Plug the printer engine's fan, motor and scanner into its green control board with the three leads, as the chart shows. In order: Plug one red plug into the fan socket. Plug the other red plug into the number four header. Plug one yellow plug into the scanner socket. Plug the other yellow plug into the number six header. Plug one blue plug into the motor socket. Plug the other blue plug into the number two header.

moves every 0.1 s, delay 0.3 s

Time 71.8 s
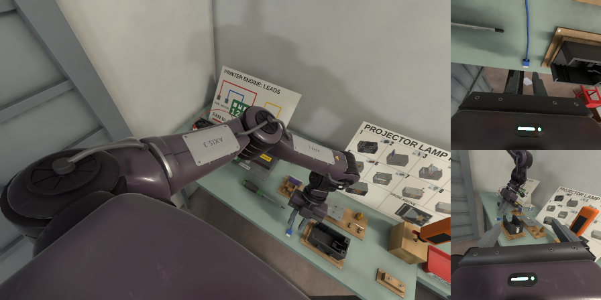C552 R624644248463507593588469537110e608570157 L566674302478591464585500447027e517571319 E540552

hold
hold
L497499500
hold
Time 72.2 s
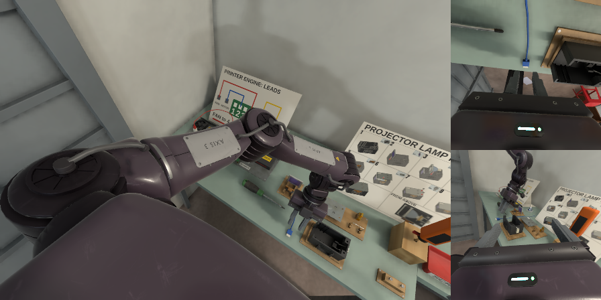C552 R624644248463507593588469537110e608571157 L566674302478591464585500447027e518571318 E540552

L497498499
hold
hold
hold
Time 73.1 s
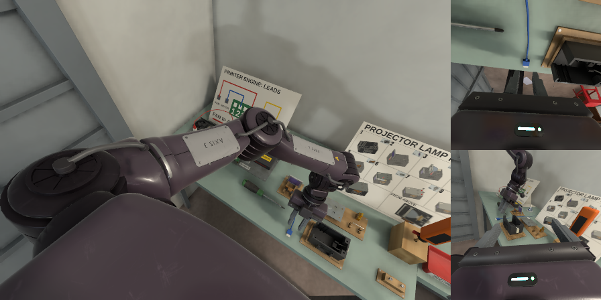C552 R624644248463507593588469537110e608571157 L565675302478591464585500447027e518572318 E540552

L497516498
L498511498500499500500
L498506499
hold
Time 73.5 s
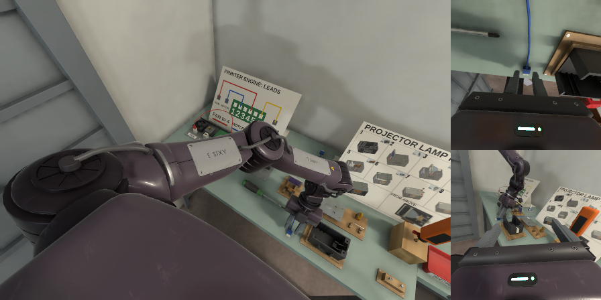C552 R624644248463507593588469537110e608571157 L565684301477591464585500447027e520578312 E540552

hold
L497499499501500500473
hold
hold
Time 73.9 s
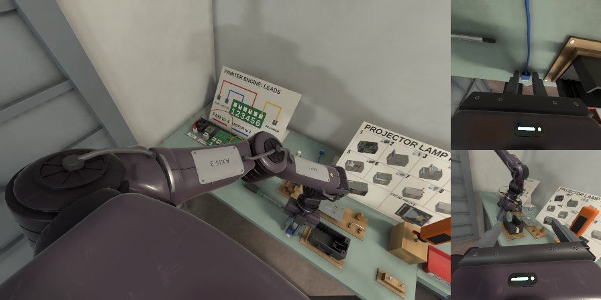C552 R624644248463507593588469537110e608571157 L565686301478590464585500448027e521579309 E540552

hold
hold
hold
hold
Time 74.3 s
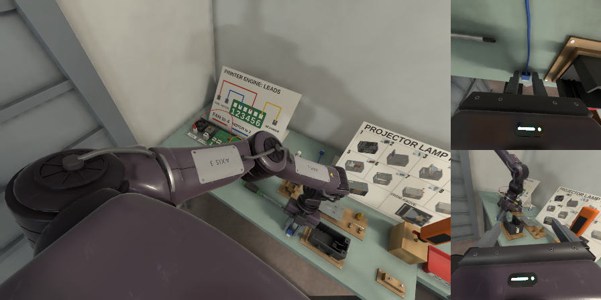C552 R624644248463507593588469537110e608571157 L565686301477591465585501448018e520579310 E540552

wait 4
L497499499
hold
hold
hold
L496495499
L495490497
L494481495
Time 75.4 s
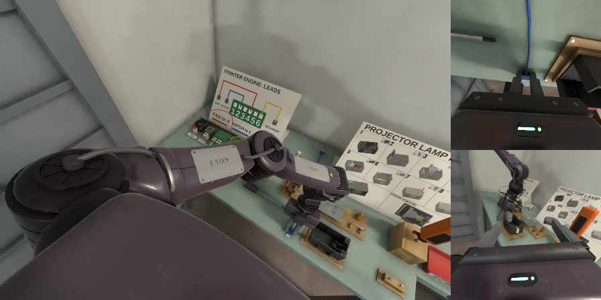C552 R624644248463507593588469537110e608571157 L565686301477591464585501448017e520579310 E540552

L492474492499500500500
L489467488
L486462483498501500500e486478525
L484459479e488472523
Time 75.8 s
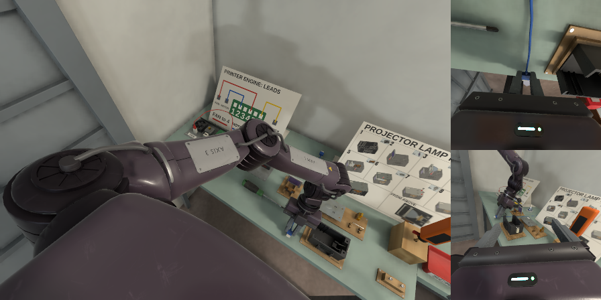C552 R624644248463507593588469537110e608571157 L563679298478591464585501448017e516575319 E540552

L482457476498501501500e491469518
L481456474497501501500e491474515
L481456474497502501500e489475512
L480457474497502501500e491473509
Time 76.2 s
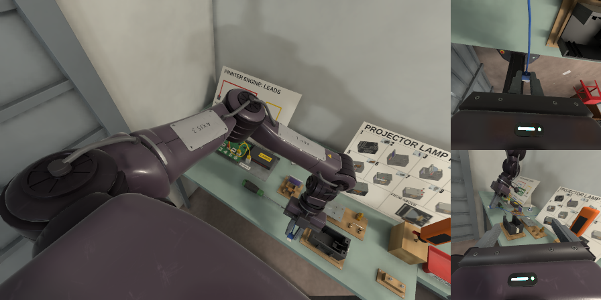C552 R624644248463507593588469537110e608571157 L557662290477590463585500447017e509563330 E540552

L481456475497501501500e492475508
L481456474497501501500e493472505
L481457474498501501500e494475505
L481456475498501501500e493482503
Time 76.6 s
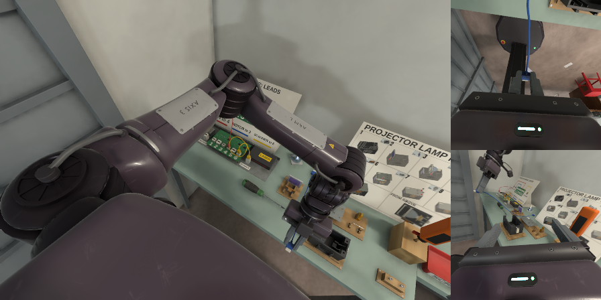C552 R624644248463507593588469537110e608571157 L549643279476589460584498446017e503552335 E540552

L481456475497501501500e493477502
L481457475497502501500e495473500
L481458476498502501500e495480501
L480462480497501500500e490488503
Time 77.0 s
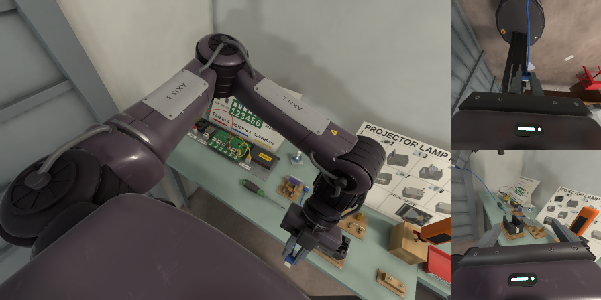C552 R624644248463507593588469537110e608571157 L542623267475587458583497445017e499541337 E540552

L478468488496500499500
L474481503494499496500
L471494518492498493500
L469504529491497490500
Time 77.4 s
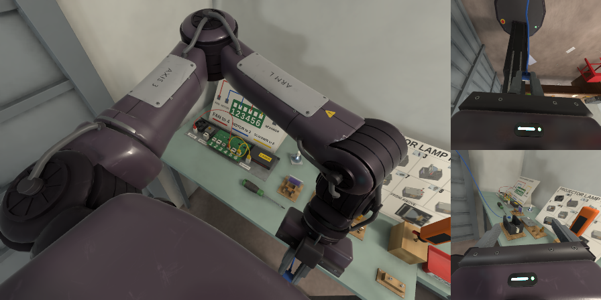C552 R624644248463507593588469537110e608571157 L534607259475586455582495443017e494535339 E540552

L467509534491496489500
L467511535491496489500
L468511534491496490500
L470510532491496491500
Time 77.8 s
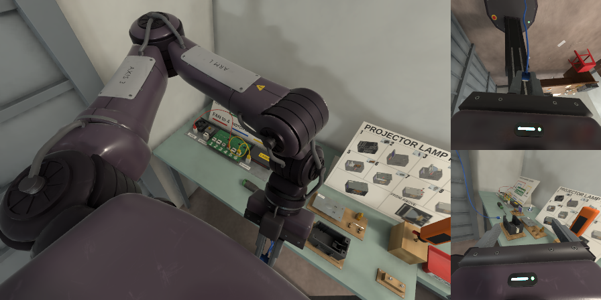C552 R624644248463507593588469537110e608571157 L521608270489582443583476449017e463541346 E540552

L473509529492497491500
L480506522495498493500
L487504514497499496500
L494502507
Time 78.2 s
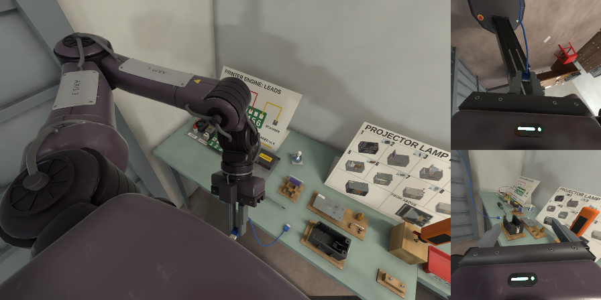C552 R625644247463507593588469537110e609571157 L509612284505574433580457459017e431547339 E540552

hold
hold
hold
hold
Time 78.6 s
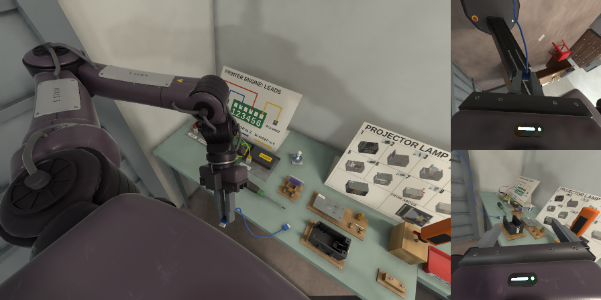C552 R625644248463507593588469537110e609571157 L505613288508572431579453461017e425548335 E540552

L498499500500500499500
hold
hold
L499500499
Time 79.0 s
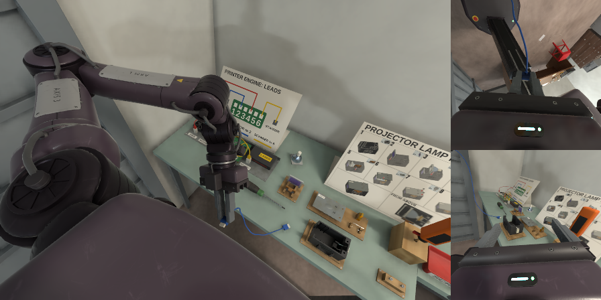C552 R625644248463507593588469537110e609571157 L505613288508572431579453460017e425548335 E540552

hold
hold
L496502506502499499500
L492505513504498496500
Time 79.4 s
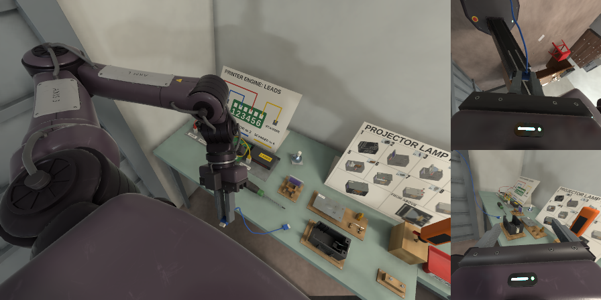C552 R625644248463507593588469537110e609571157 L505613288508572431579453460017e425548335 E540552

L487509524506496493500
L482513533509495491500
L479516540511494489500
L478517543512493488500
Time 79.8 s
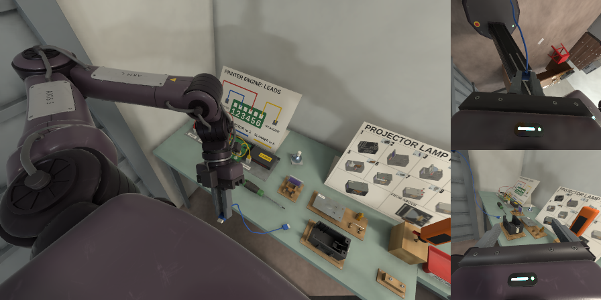C552 R625644248463507593588469537110e608571157 L502615294514575435577450460017e418548331 E540552

L477517544513493488500
L478517545513493489500e476507465
L478516545513494489500
L478515545513494488500
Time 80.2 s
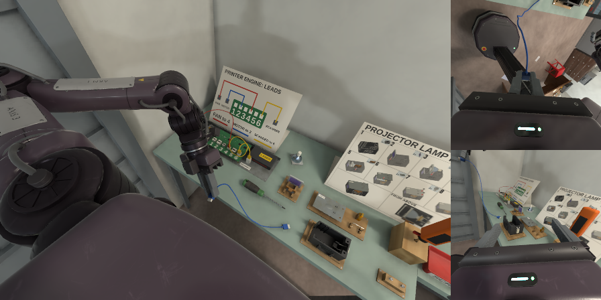C552 R625644248463507593588469537110e609571157 L493623312534580451572444459017e404550315 E540552

L476514544513494490500
L475513545514494493500
L474510547516495497500e494501487
L473509548518496500500e496502489
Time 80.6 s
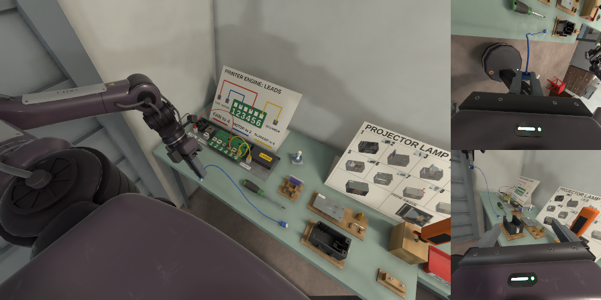C552 R625643248463507593588469537110e609571157 L483629332551581471567441454017e396551302 E540552

L473507548518496501500e497502491
L473507548518496501500
L474507548519496501500
L476508547518496501500
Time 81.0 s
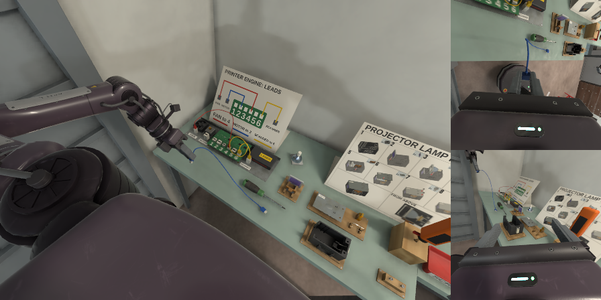C552 R625644248463507593588469537110e609571157 L472634353554584495569453445017e394552297 E540552

L483511545518495500500e501503501
L493515543518495499500e503505508
L505519542518495497500e506506514
L513524540518495496500e511502524
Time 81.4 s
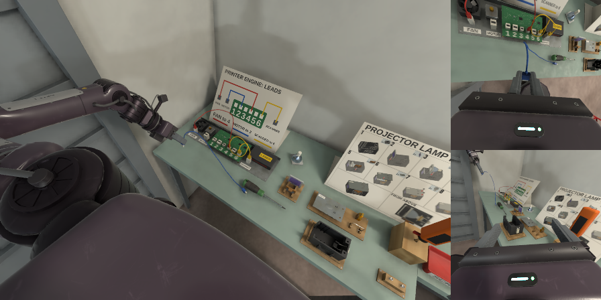C552 R625644248463507593588469537110e609571157 L462638374552583521573470439017e394552297 E540552

L517525539518495496500e518496536
L518525538518495496500e528495548
L518526537518495495500
L518525536518496495500e545513550
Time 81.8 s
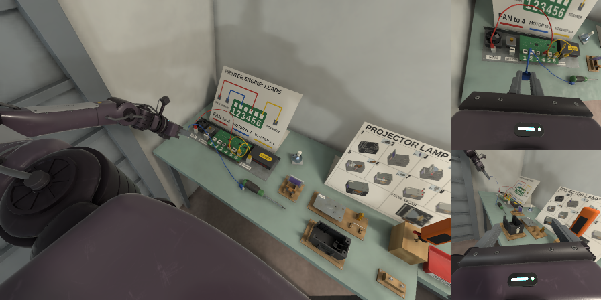C552 R625644248463507593588469537110e609571157 L465648393553572545576483438017e399553308 E540552

L518523533517496495500e545526539
L518524528514496495500e541538527
L516527523512496495500e539544519
L515525514509498497500e531540510
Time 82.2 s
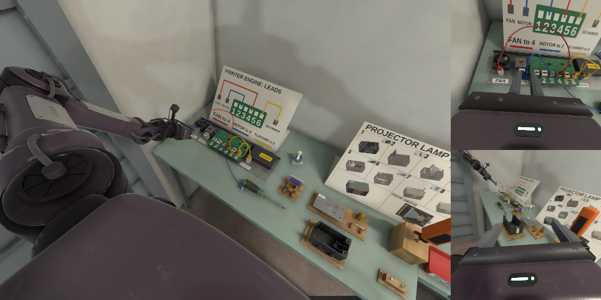C552 R625643247463507593588470537110e609571156 L471658409553555564579495439017e415556327 E540552

L509513509505498498500
L506509504502499499500
hold
L501501499501500500500
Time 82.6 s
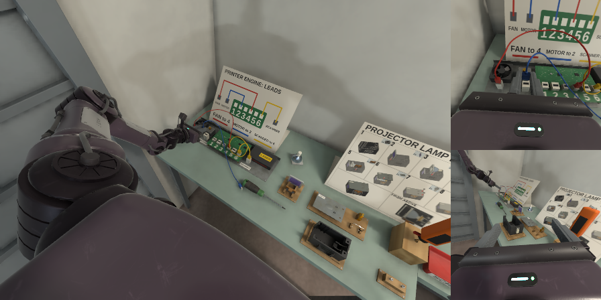C552 R625644247463507593588469537110e609571156 L477667417552543573581500442017e428571332 E540552

hold
hold
hold
hold
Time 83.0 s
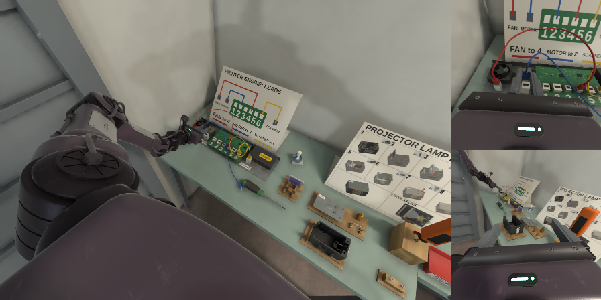C552 R625644247463507593588469537110e609571157 L478669418552542574582501442017e429573333 E540552

L501500499
L502500499
hold
hold
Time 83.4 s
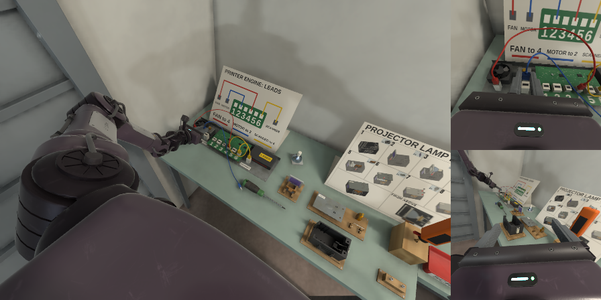C552 R625644247463507593588469537110e609571157 L478669418552542574582501442017e429573333 E540552

L500499499
hold
hold
hold
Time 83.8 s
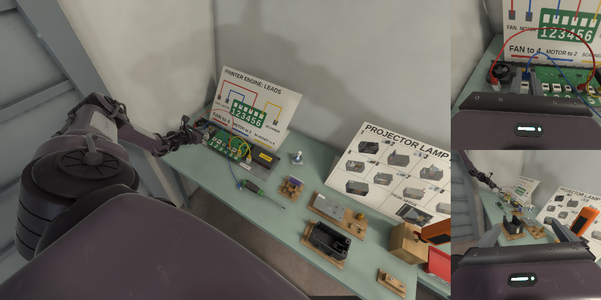C552 R625644247463507593588469537110e609571157 L478669418552542574582501442017e430574333 E540552

hold
hold
hold
hold
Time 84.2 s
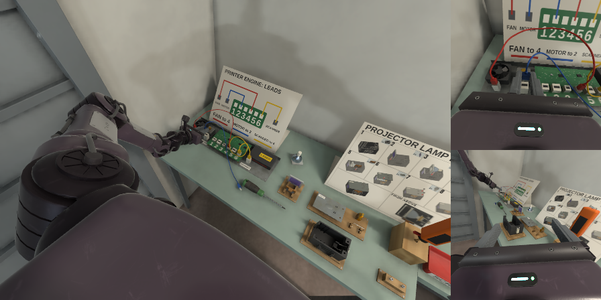C552 R625644247463507593588469537110e609571157 L478669418552542574582501442017e430573333 E540552

hold
hold
L499501499
L499504499
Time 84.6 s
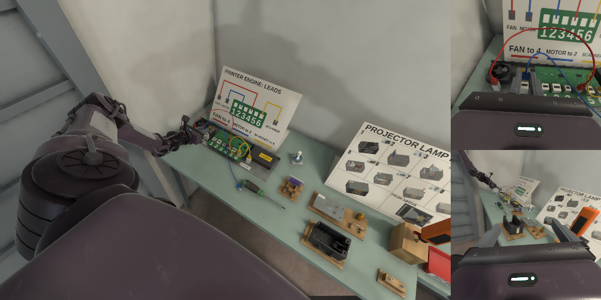C552 R625644247463507593588469537110e609571157 L478669418552542574582501442017e430573333 E540552

L499508498499500499500
L499510498
L499509499
L500507500
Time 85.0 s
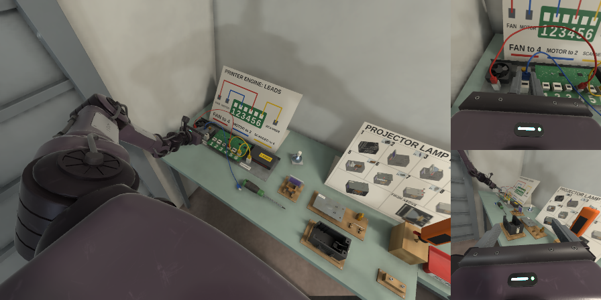C552 R625644247463507593588469537110e609571157 L478671418553542574582500442017e431575333 E540552

L500507499500499500500
L500508499
L500510499
L499512499
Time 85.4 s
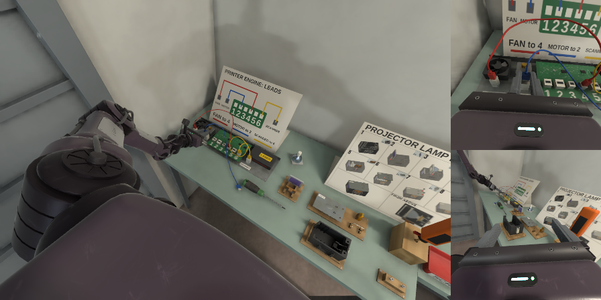C552 R625644248463507593588469537110e609571157 L478674418552542574582499443017e433579332 E540552

L499513499
L500512499
hold
hold
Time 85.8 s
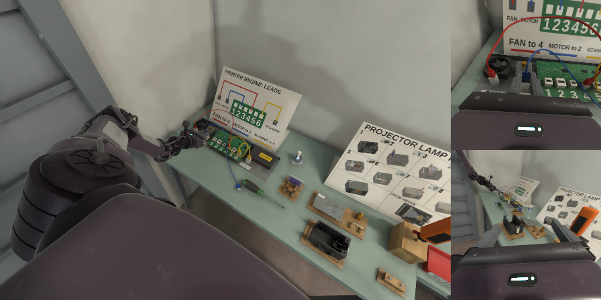C552 R625644248463507593588469537110e609571158 L478676419553540575582499443017e435582333 E540552

hold
hold
hold
hold
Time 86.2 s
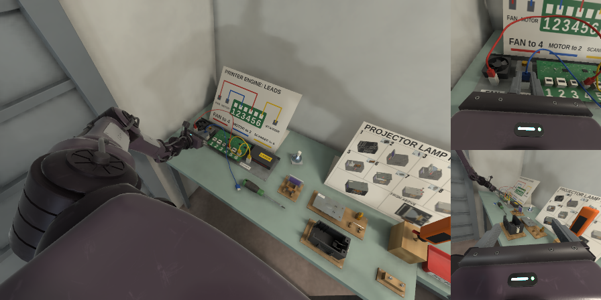C552 R625644248463507593588469537110e609571158 L478676419552540575582500443017e435583333 E540552

L500505499
L500500499498501502510
L500499499498501501507
L500499499499500500500
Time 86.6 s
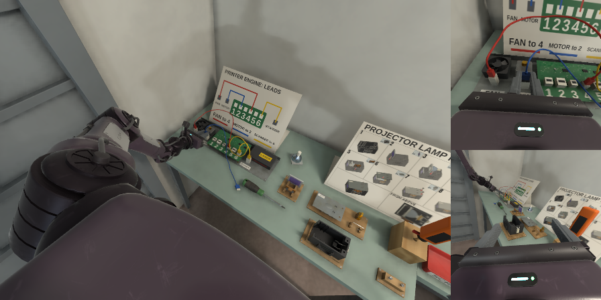C552 R625644248463507593588469537110e609571158 L478676419552541575582500443017e435582333 E540552

hold
hold
hold
hold
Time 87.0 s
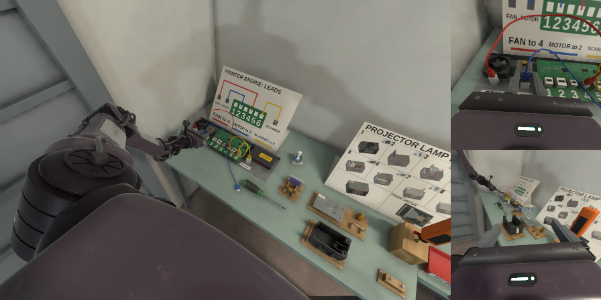C552 R625644247463507593588469537110e609571157 L478676418552542574582500443027e434580332 E540552

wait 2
L497498496
L494495491500500500503
L492490485498499500500
L491485480495498500500
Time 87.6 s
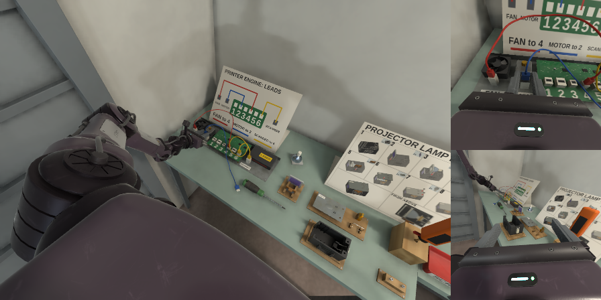C552 R625644247463507593588469537110e609571157 L478676417552542574582500443024e433580332 E540552

L493481476491496501500
L498480474488495502500
L505484473485494502500
L509489474483493502500
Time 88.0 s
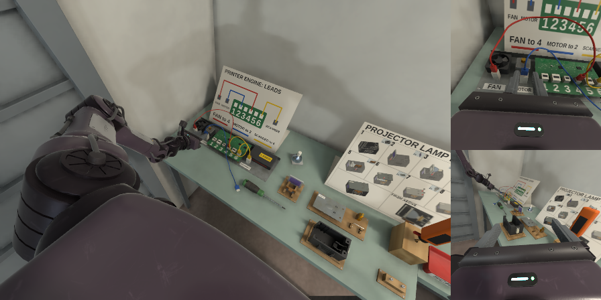C552 R625644247463507593588469537110e609571156 L475671410550547573583497445027e423568331 E540552

L513496476483493502500
L515501478483493502500
L515503478483493502500
L515503478483493502500
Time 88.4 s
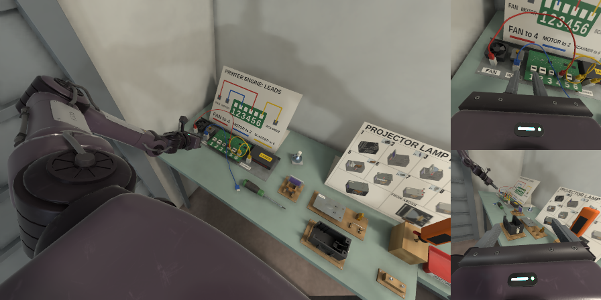C552 R625644248463507593588469537110e609571157 L477665399541564565589488455027e415558327 E540552

L515503478483493502500
L516503478483493503500
L516503477483493503500
L516503477482493502500e517500513
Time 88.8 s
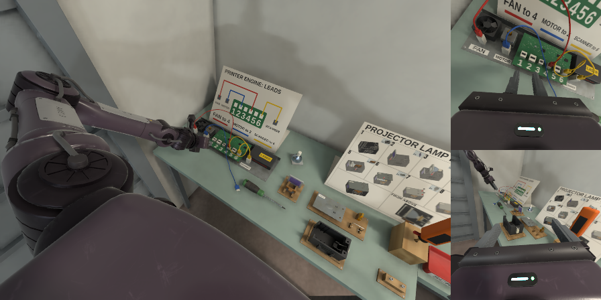C552 R625644248463507593588469537110e609571157 L484667390533579551593480469027e415557327 E540552

L515503477482492502500
L515502478483492503500
L515502476483493503500
L516501476483493502500
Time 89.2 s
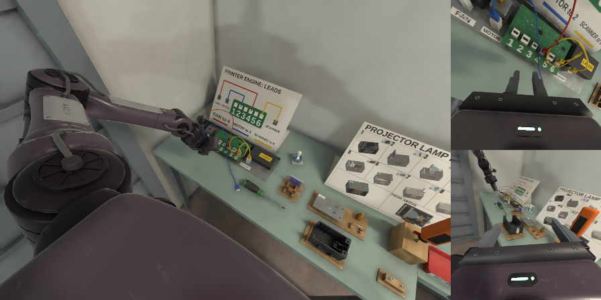C552 R625644248463507593588469537110e609571157 L492668380526591531596477485027e421557332 E540552

L516501476483493502500
L516501477483493502500
L516501477483493502500
L516501477483493502500
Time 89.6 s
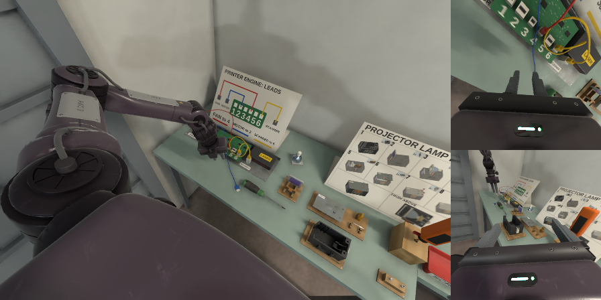C552 R625644247463507593588469537110e609571157 L499669370521597510598479502027e430559337 E540552

L516501477483493502500
L516500476483493502500
L516500477483493502500
L515501478483493502500
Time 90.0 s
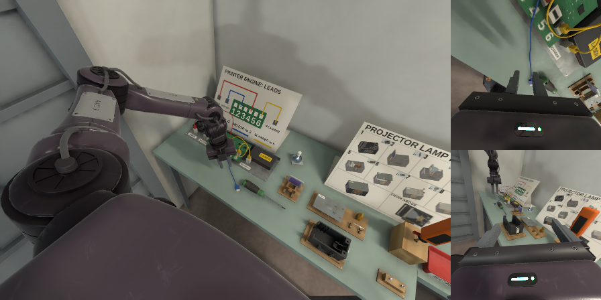C552 R625644247463507593588469537110e609571157 L506670360518597486597484518027e439562341 E540552

L513503481484493502500
L509506486486494502500
L504507492490496501500
L501506496494498501500
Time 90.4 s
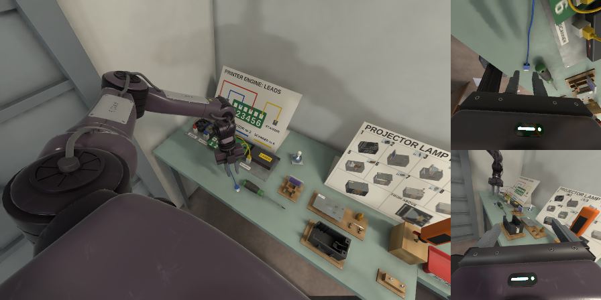C552 R625644247463507593588469537110e609571157 L514670351518591464595494532027e448567342 E540552

L499503498497499500500
hold
hold
hold
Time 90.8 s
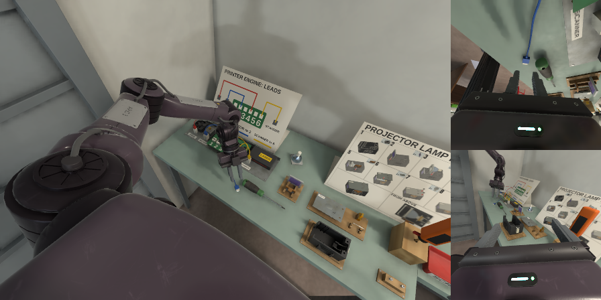C552 R625644247463507593588469537110e608571156 L516673348519586453593500537027e454570342 E540552

hold
hold
L499500500
L498500500
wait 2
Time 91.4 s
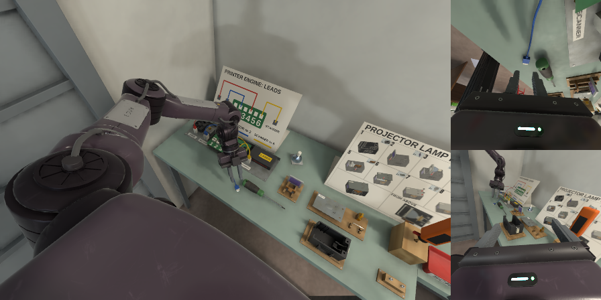C552 R625644247463507593588469537110e608571157 L516673348519586453593500537027e454570342 E540552

hold
L499504498500501500500
L500510497500502500500
L500517496500503500500
L499522495500504500500
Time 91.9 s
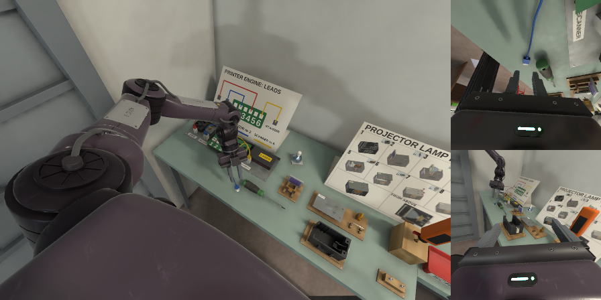C552 R625644247463507593588469537110e609571157 L515674348519586453593500537027e454570342 E540552

L499521495500504500500
L499517497
L499511499
L499505500
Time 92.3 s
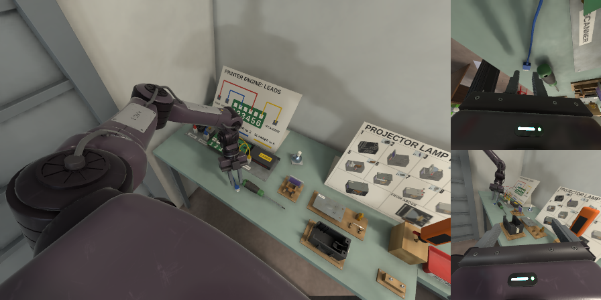C552 R625644247463507593588469537110e608571157 L516682346516586451595500532027e460575341 E540552

L499502499
hold
hold
L499499500500500500473
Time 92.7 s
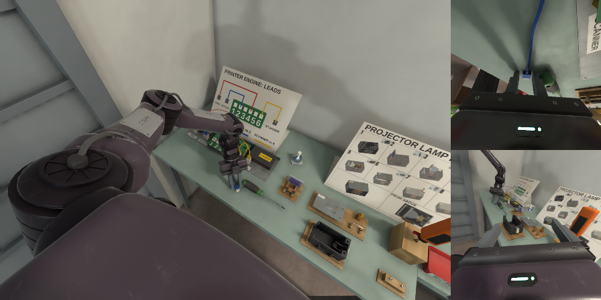C552 R625644247463507593588469537110e608571157 L516686346516586451595500531027e462577341 E540552

hold
hold
hold
hold
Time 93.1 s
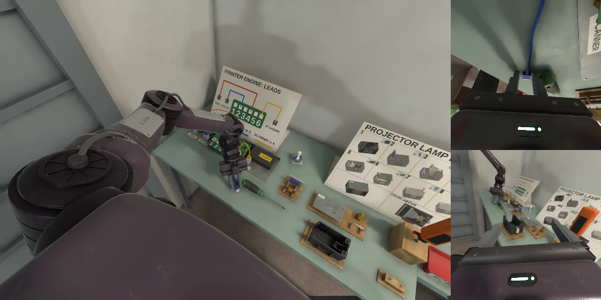C552 R625644247463507593588469537110e608571157 L516686346516586451595500531020e462577341 E540552

hold
L498496500502501500500
L498491500504502499500e493490504
L498484502507504499500
L498479504511505498500
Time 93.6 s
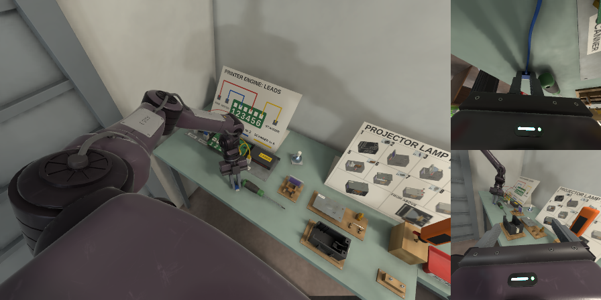C552 R624644247463507593588469537110e608571157 L516686346515586452595500531017e461576341 E540552

L496480508513506498500
L494484513514507497500
L492489518515507497500
L489494521516507497500
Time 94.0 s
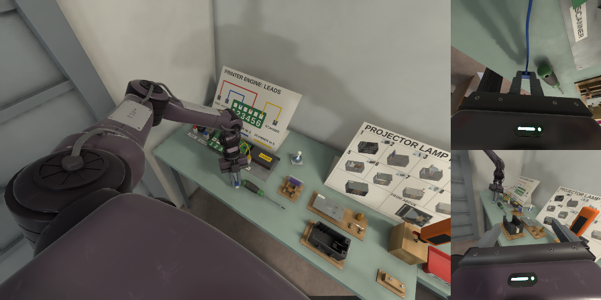C552 R625644247463507593588469537110e608571157 L515678348514592465597494523017e452569343 E540552

L488496523516507497500
L488496524516507497500
L489496524517507497500
L489496523517507497500
